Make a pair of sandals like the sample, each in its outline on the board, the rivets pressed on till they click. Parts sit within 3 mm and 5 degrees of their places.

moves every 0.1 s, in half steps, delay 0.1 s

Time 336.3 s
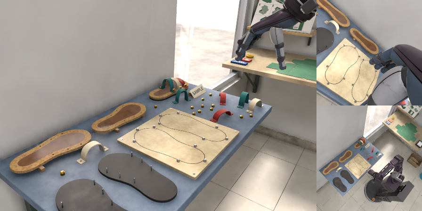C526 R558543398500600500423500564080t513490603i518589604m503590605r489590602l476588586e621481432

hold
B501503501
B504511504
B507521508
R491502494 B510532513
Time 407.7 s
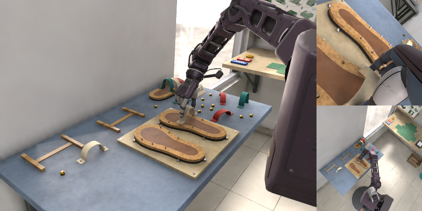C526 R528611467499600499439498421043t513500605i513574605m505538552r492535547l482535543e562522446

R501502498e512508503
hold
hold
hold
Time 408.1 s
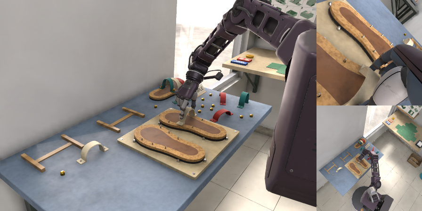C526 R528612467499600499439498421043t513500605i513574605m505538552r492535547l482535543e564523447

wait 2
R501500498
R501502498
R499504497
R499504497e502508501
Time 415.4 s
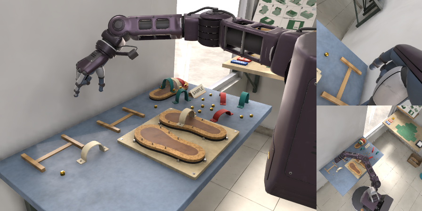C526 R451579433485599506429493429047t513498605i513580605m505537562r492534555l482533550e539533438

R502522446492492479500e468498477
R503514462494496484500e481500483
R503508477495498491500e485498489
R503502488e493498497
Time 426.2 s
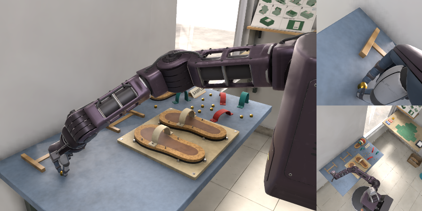C526 R435624401498600502421498561003t513527605i514549606m505537562r492534555l482533550e513554410

Rt500506498i501493498
R508498501m500500497r500500498l500500498
R518492508
R537480521
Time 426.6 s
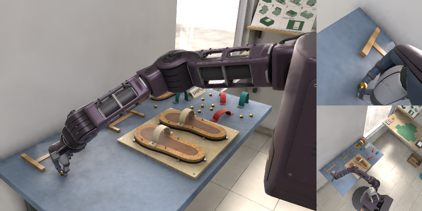C526 R436624401499600502421498561002t512528604i514548606m505537559r492534553l482533548e514554412

R556466531t501505499m500500499r500501499l500501499e540464563
R576456542e552456575
R589454550e570454583
R594454554e584458583
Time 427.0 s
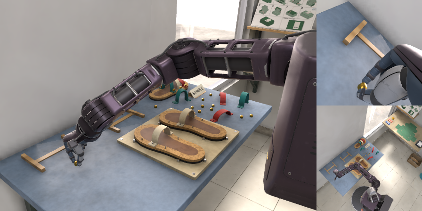C526 R447618407498600502421497561002t512527604i514548606m505537558r492535552l482534547e521548423

R597454558e592464575
R600456557e599464568
R600458557i500495499r500500499e603466558
R601464558
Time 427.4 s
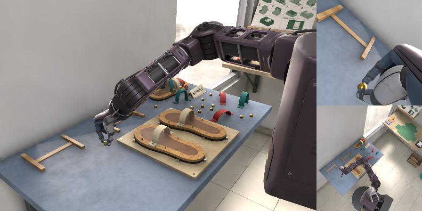C526 R466609419498600502421497561002t512527605i514548606m505537558r492535551l482534547e539540438

R601468558
R601474558
R602480560
R601492559
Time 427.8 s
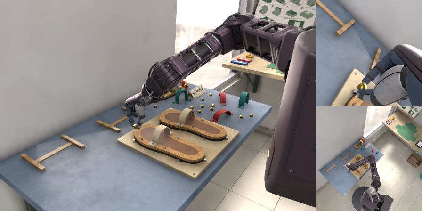C526 R490602433498600502421497561002t513527605i513548606m505537558r492535551l482534546e570536448

R598508556
R583528545
R560546533
R533550519
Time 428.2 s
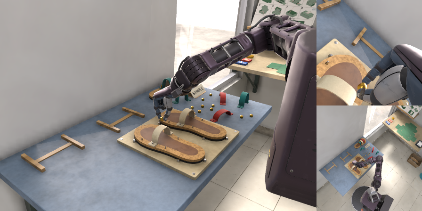C526 R509605444498600502421498561002t513527605i513548606m505537558r492535551l482534546e590539448

R514544508
R504528502t502506499
R501512498
hold
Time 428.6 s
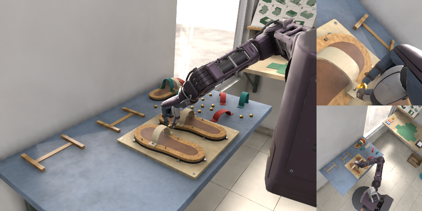C526 R512613446499600502421498561002t513527605i513548606m505537558r492535551l482534546e590540448

hold
hold
hold
R498500499
hold
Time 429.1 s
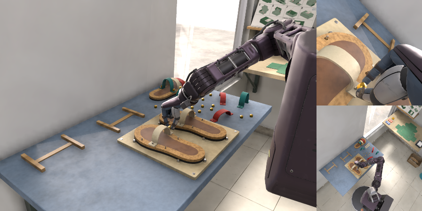C526 R512613446499600502421498561002t514528605i513548606m505537558r492535551l482534546e590540448

R498500499
hold
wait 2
R498500495
R497500492497502501500
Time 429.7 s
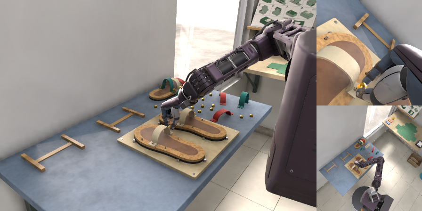C526 R511613446499600502421498561002t514528605i513548606m505537558r492535551l482534546e590541448

R497502492
R500504496
R501508498
R501508498t500506498i501494498
